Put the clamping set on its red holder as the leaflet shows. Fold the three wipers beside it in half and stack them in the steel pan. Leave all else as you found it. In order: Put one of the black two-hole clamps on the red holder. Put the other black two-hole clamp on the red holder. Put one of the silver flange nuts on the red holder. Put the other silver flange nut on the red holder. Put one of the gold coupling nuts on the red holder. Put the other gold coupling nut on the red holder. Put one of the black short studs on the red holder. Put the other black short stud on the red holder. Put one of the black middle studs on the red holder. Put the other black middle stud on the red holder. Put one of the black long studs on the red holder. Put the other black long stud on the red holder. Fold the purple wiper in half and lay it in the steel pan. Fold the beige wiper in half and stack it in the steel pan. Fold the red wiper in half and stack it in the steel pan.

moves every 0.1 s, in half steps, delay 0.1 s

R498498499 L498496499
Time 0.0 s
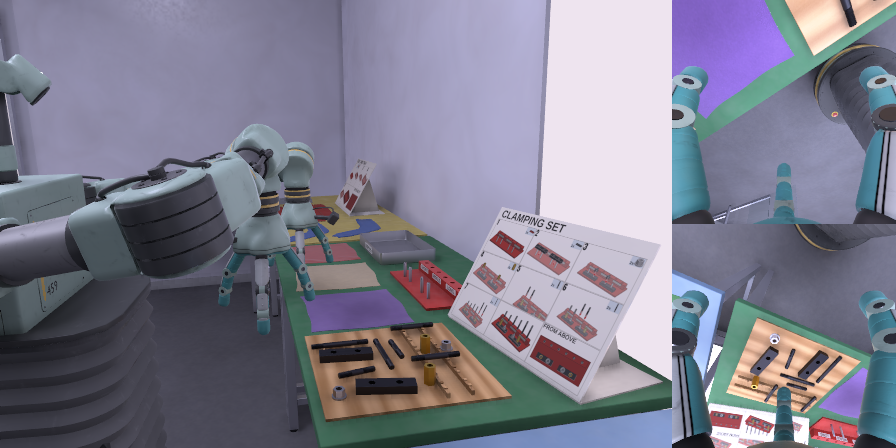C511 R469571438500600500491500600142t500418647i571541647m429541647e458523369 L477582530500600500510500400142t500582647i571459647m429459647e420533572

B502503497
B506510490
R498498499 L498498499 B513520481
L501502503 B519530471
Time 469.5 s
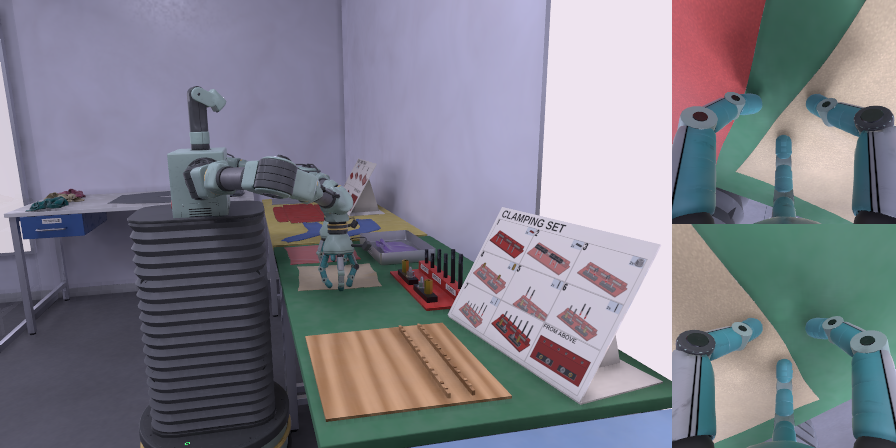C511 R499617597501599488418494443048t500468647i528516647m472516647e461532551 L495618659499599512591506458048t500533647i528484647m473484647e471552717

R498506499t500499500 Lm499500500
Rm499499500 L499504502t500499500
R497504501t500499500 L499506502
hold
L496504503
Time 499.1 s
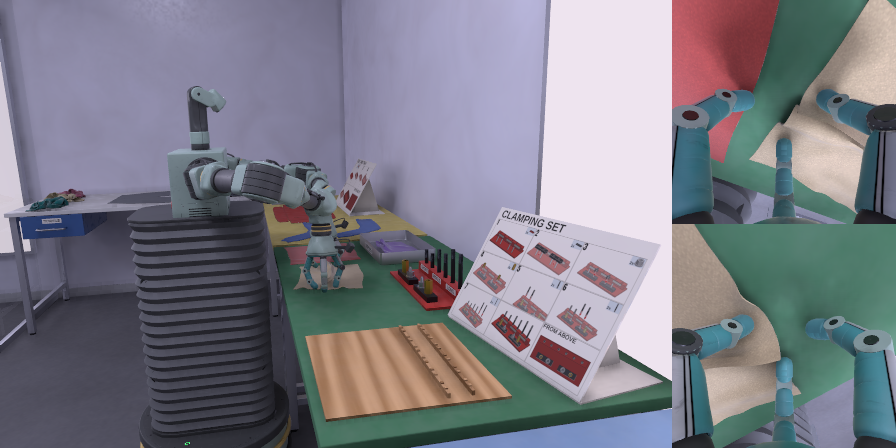C511 R487618596501599488417494444057t500459646i531518646m472517645e455534545 L487618659500599512590505457066t500543646i537479647m467481646e471551720

Rt500491501m489506501 Lm490494501
Rt500491501m490505501 Lt500507501m490494501
R499498502500500500500t500491501m491505501 L499498502500500500500m490494501
Rt500490501m490505501 Lt500508501m490494501
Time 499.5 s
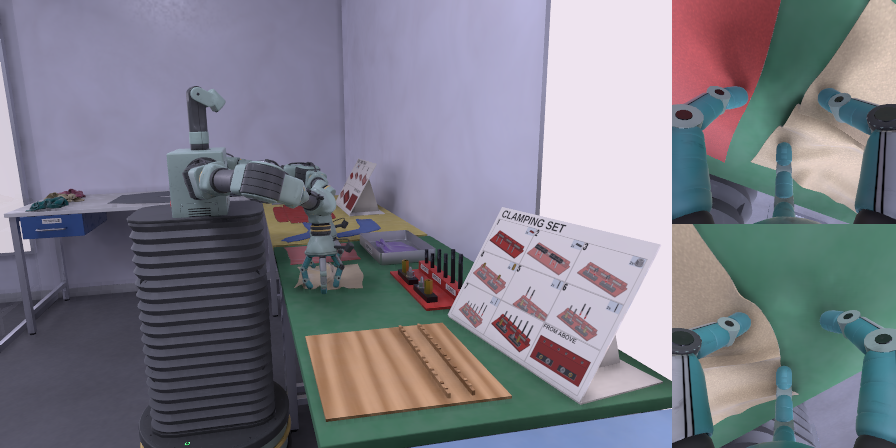C511 R487618595501599488417494444072t500456646i540523647m463521646e455534545 L487618659500599512590505457073t500544646i540477647m463478646e471551720

Rm491505501
Rm492504501
hold
Rt500498500 Lt500502500
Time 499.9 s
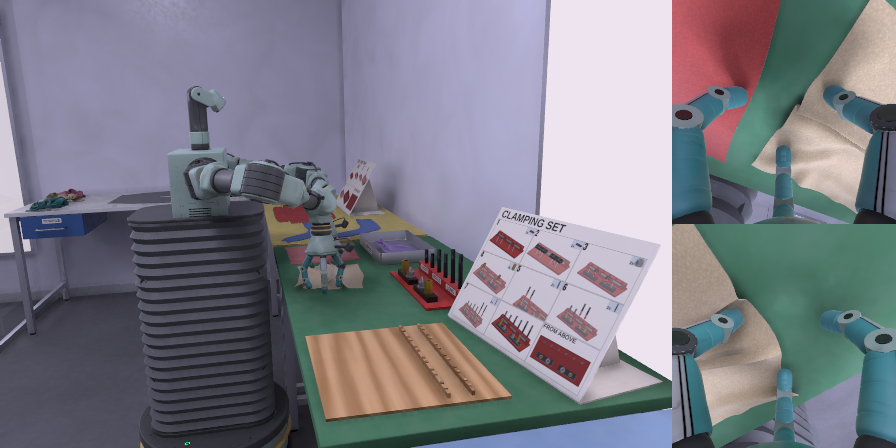C511 R487617595501599488417494444080t500449647i540523647m460524646e454534545 L487617659500599512590505457080t500550647i540477647m458475646e471551721

Rt500500499 Lt500501500
Rt500501500 Lm495498501
Rt500502500 Lt500500499
R497496501t500504500 L497496501t500499500m496499501
R497488501 L497488501t500499500
R496480500t500504500m494502501 L497480501t500498500
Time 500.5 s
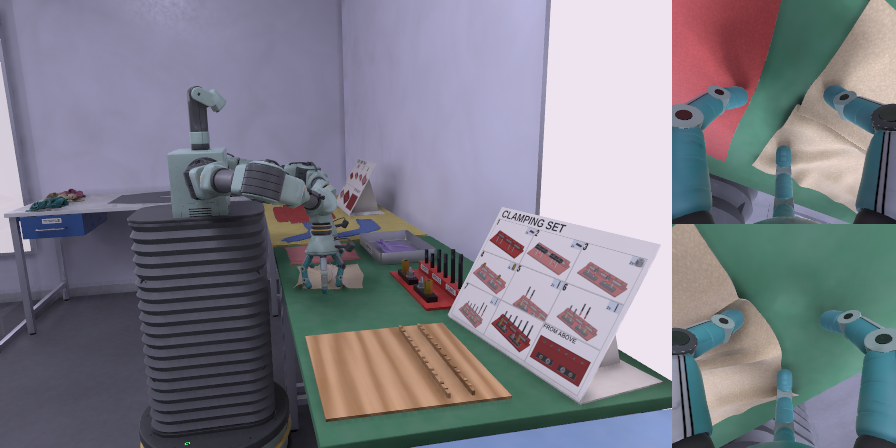C511 R487617595501599488417494444080t500450647i540523647m459525647e454534545 L487617659500599512590506457081t500550647i540477647m458475647e471551721

R496472503t500502500m498500500 L497474501t500498500m499500500
R496476503t500501500m504498500 L497476501m503502499
Rm506497499 Lm504502499
Lm504502499
